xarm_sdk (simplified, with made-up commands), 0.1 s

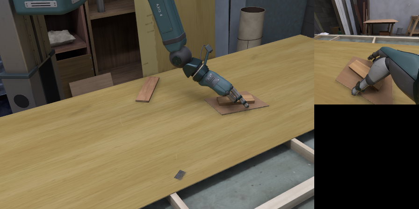R 717 -185 56, 60 33 -73, 48 -88 0, 72, tips 15 -13 123, 15 105 124, 6 43 74. Camera 564 -1150 602, -11 85 -51, 99 10 -4
arm.set_servo_cartesian([716.7, -185.2, 56.2, 179.9, -43.4, 29.0])
arm.set_gripper_position(639)
arm.move_thumb(15.1, -12.8, 122.8)
arm.move_index(15.3, 105.4, 123.8)
arm.move_middle(6.1, 43.3, 74.4)

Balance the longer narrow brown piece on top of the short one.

arm.set_servo_cartesian([706.5, -182.2, 80.9, 177.9, -42.7, 31.3])
arm.set_gripper_position(640)
arm.move_thumb(15.2, -12.7, 122.8)
arm.move_index(15.3, 105.7, 123.9)
arm.move_middle(6.1, 43.5, 73.9)
